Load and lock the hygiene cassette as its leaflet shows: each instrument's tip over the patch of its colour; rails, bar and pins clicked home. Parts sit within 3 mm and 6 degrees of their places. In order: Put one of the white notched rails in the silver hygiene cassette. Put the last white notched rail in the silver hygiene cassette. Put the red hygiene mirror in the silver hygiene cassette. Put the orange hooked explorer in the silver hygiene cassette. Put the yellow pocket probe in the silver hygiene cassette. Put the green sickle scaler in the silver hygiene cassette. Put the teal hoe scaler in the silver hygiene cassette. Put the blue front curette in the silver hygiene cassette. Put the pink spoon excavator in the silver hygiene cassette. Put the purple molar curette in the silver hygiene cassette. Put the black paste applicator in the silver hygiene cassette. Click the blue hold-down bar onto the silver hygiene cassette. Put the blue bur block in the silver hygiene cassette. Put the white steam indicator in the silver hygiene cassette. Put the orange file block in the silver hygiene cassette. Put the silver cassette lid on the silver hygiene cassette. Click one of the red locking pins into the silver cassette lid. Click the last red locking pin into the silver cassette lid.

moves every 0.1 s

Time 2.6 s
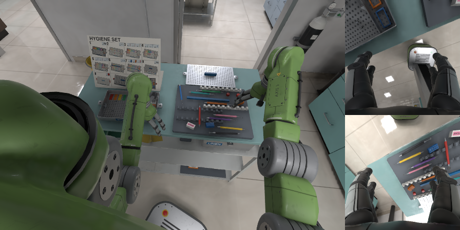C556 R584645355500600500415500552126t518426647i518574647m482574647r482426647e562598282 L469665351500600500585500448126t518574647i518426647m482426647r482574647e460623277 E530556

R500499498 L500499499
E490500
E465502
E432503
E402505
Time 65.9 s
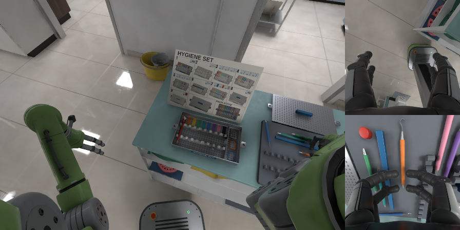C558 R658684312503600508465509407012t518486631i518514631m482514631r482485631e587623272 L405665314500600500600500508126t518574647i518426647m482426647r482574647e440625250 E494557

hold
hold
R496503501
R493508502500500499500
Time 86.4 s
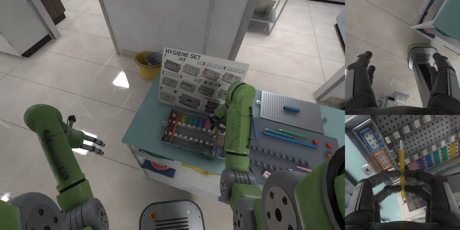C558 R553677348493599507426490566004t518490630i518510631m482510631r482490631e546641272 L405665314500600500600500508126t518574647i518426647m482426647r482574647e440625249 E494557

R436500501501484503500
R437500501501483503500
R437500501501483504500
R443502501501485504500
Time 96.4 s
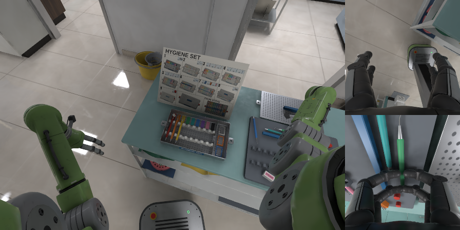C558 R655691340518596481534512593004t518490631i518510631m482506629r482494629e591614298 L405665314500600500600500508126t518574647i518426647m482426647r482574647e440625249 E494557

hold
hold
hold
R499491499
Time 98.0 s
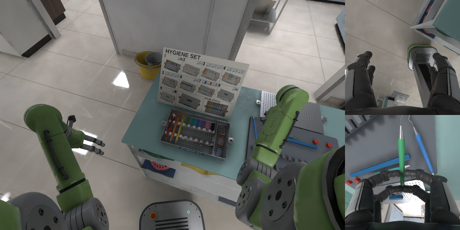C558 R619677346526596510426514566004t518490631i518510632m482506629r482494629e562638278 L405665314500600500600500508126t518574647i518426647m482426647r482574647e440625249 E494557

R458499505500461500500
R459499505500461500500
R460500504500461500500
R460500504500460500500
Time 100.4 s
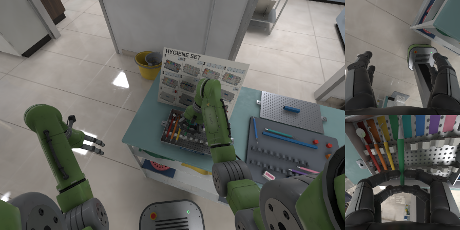C558 R514678343476596484591517461004t518490631i518510631m482506629r482494629e540632277 L405665314500600500600500508126t518574647i518426647m482426647r482574647e441625249 E494557

R485512496500485501500
R493511497
R499508499501498501500
R501504499
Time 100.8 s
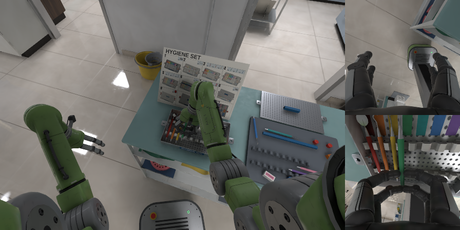C558 R511683342477596482594517470004t518490631i518510631m482506629r482494629e539633278 L405665314500600500600500508126t518574647i518426647m482426647r482574647e441625249 E494557

R501503499
hold
hold
hold
R501504498501501499500
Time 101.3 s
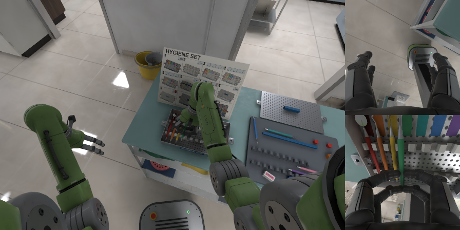C558 R511683342476596483594518470004t518490631i518510631m482506629r482494629e539633278 L405665314500600500600500508126t518574647i518426647m482426647r482574647e441625249 E494557

R501509496502501499500i500490493
R501514496
R501516498501501500500
R501514499
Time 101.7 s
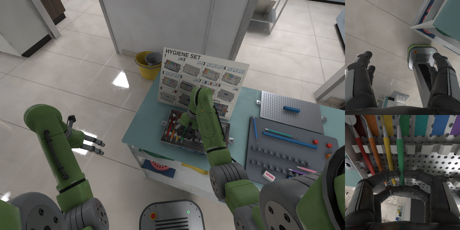C558 R512690342477596484593517469004t518489631i518509631m482506629r482494629e539636276 L405665314500600500600500508126t518574647i518426647m482426647r482574647e441625250 E494557

R501509499t500504498i500493496m500496498r500504498
R501504499t500501499i500497498m500499499r500502499
Rt500499500i500501500m500501500r500499500
Ri500502500m500501500
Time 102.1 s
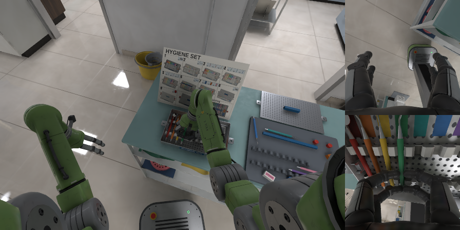C558 R512692341477596485593517469004t518489631i518509631m482507630r482494630e539637275 L405665314500600500600500508126t518574647i518426647m482426647r482574647e441625249 E494557

Rt500498500i500503500m500502500r500498500
Rt500496500i500505500m500506500r500494500
Rt500497500r500494501
Ri500502500m500505501r500495501
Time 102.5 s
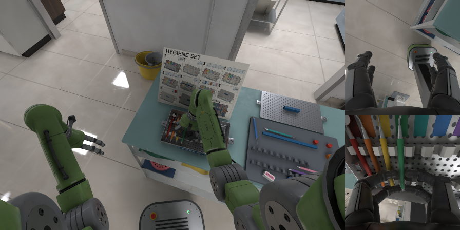C558 R512692341477596485593517469012t518485631i518514631m482512630r482489630e539637275 L405665314500600500600500508126t518574647i518426647m482426647r482574647e441625250 E494557

hold
Rt500500499r500498500
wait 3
R500497500
R500493500
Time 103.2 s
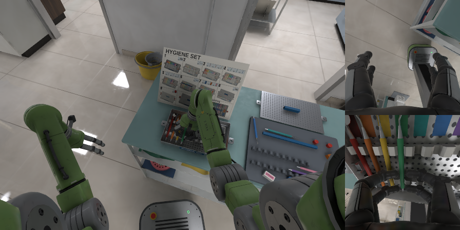C558 R512692341477596485593517469013t518485630i518514631m482514630r482486630e539636275 L405665314500600500600500508126t518574647i518426647m482426647r482574647e441625250 E494557

R500487499
R502482499
R508474501500503499500
R517469504499506498500
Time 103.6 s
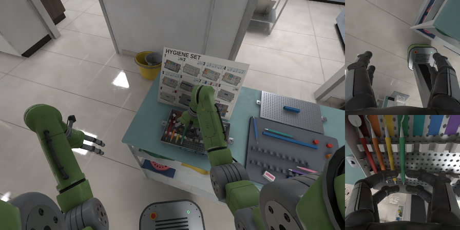C558 R512686342477596485593517468013t518485630i518514631m482514630r482486630e539634275 L405665314500600500600500508126t518574647i518426647m482426647r482574647e441625249 E494557

R533476509498513497500
R549486514497520496500
R557495516497523495500
R559498517497523495500
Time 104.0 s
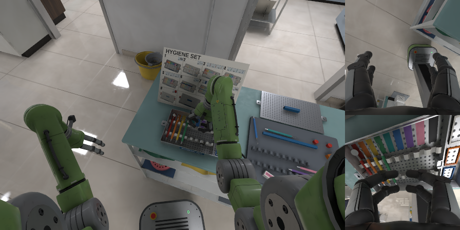C558 R531677347478597488583511445013t518485630i518514631m482514630r482486630e544631279 L405665314500600500600500508126t518574647i518426647m482426647r482574647e441625250 E494557

R560500515496524494500
R560499514495524495500
R560499510495525495500
R561499507495524496500
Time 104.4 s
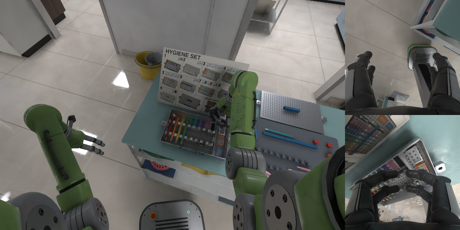C558 R556677352480597488559502419013t518485630i518514631m482514630r482486630e551628285 L405665314500600500600500508126t518574647i518426647m482426647r482574647e440625249 E494557

R561499503495524496500
R561499500495524496500
R561499497495524497500
R561499494495524498500
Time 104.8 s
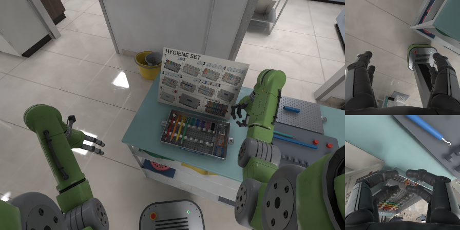C558 R582677353479597487527493404013t518485630i518514631m482514630r482486630e562624291 L405665314500600500600500508126t518574647i518426647m482426647r482574647e440625249 E494557

R560499491495524498500
R560499490494524499500
R560499489494524500500
R559499489495523500500
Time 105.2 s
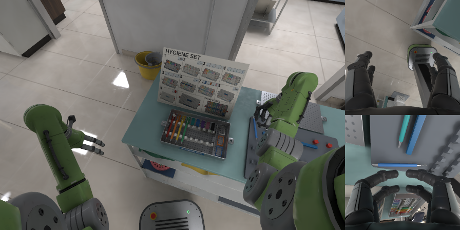C558 R607677348474596486492484402013t518485630i518514631m482514630r482486630e577619295 L405665314500600500600500508126t518574647i518426647m482426647r482574647e440625249 E494557

R554501490496521500500
R546502491496518500500
R532506493497513500500
R519509496499508499500
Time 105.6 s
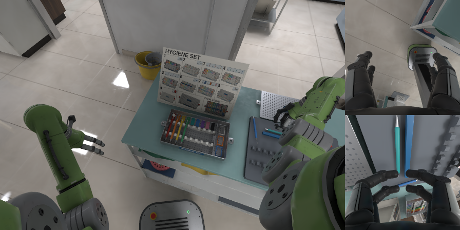C558 R625678345469594487469478408013t518485630i518514631m482514630r482486630e591611298 L405665314500600500600500508126t518574647i518426647m482426647r482574647e440625249 E494557

R508509498
R501507499
R499505499
hold
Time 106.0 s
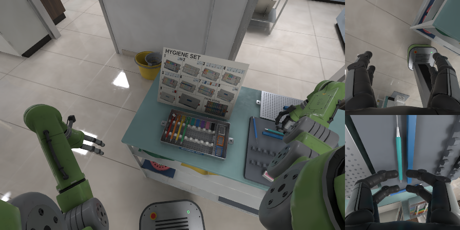C558 R628682344469594488464477409013t518485630i518514631m482514630r482486630e593610298 L405665314500600500600500508126t518574647i518426647m482426647r482574647e440625249 E494557

R499500499
hold
R499499499
hold
R498499499
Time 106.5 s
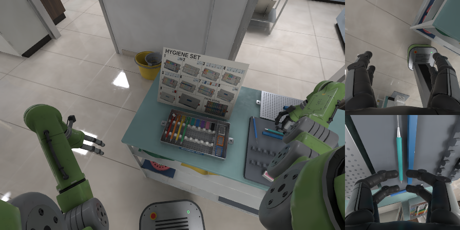C558 R628683344470595489464478409013t518485630i518514631m482514630r482486630e593610298 L405665314500600500600500508126t518574647i518426647m482426647r482574647e440625249 E494557

R496503500
R494508501
R494513500
R496515500
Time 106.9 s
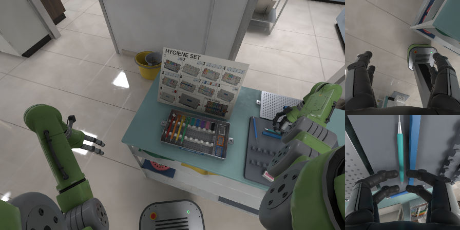C558 R627686345470595488464477409013t518485630i518514631m482514630r482486630e592611298 L405665314500600500600500508126t518574647i518426647m482426647r482574647e440625249 E494557

R497513500500500500500
R498509499
R499504499
hold
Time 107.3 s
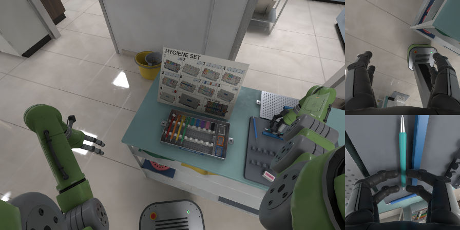C558 R626691345469594488465477409013t518485630i518514631m482514630r482486630e593609300 L405665314500600500600500508126t518574647i518426647m482426647r482574647e440625249 E494557

hold
Rt500503500i500497500m500497500r500502500
Rt500505500i500495500m500495500r500505500
Ri500495500m500495500
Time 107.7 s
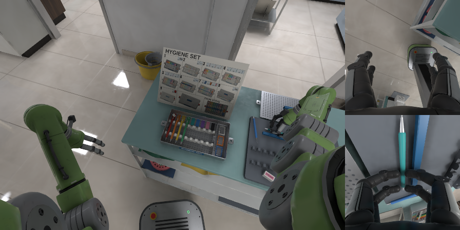C558 R626691345470595488464477409008t518488630i518512631m482512631r482487630e593609300 L405665314500600500600500508126t518574647i518426647m482426647r482574647e440625249 E494557

Rt500504500i500495500m500495500r500505500
Rt500499500i500499500m500495500r500505500
Ri500500499m500495500r500505500
Rt500500499i500498498m500499499r500501499
